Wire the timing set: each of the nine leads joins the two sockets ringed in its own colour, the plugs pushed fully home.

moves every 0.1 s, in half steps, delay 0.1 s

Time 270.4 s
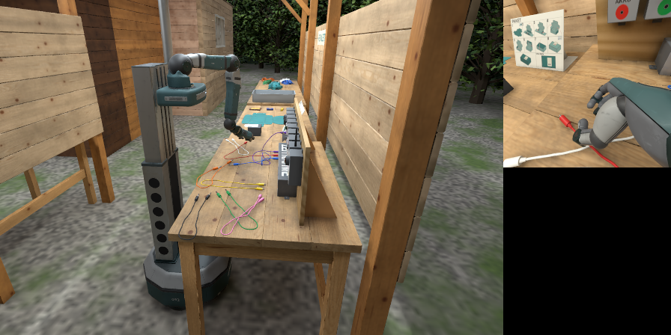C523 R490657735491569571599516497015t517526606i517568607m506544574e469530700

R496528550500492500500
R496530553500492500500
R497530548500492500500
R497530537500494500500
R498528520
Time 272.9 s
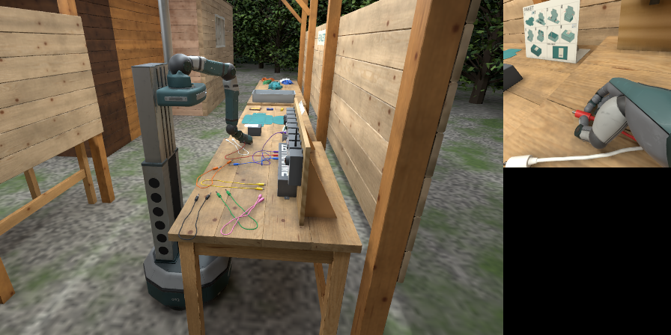C523 R489668748486570571599516504002t519532607i518556609m506543569e464541704

Ri502492495m500500497
hold
Rm500500497
R500502500499498499500
R500504500492490491500t499502498i501493496m500501497
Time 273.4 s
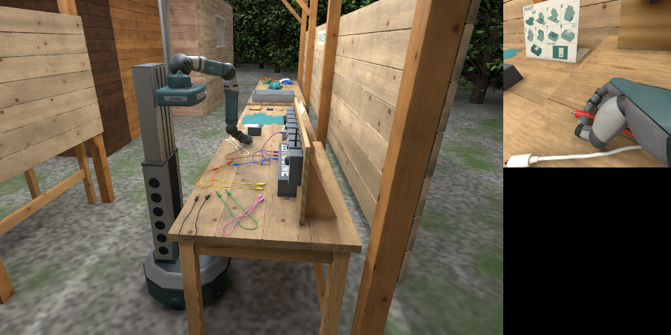C523 R489668749486570570599515504002t519532607i519556609m506544565e464541704

R500508500485480481500
R500506500482474476500m500501499
R499504501483476477500t498502498i500494497
R499504501489484485500
hold
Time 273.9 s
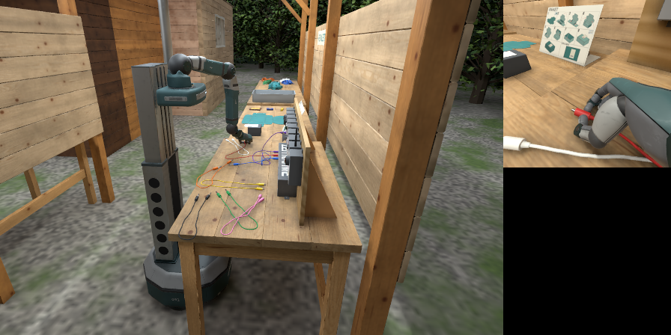C523 R489669748487580559598500521003t520532606i519556609m506545563e464541704

hold
R500500500
hold
hold
hold
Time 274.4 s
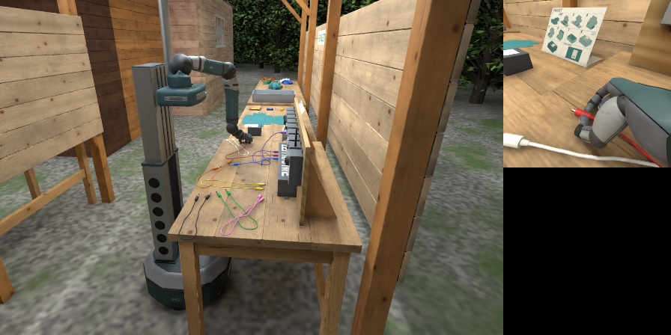C523 R489668748487580558598500521003t519532606i518556609m506545563e464540704

R500500500
Rt497501499m500500501
hold
hold
hold
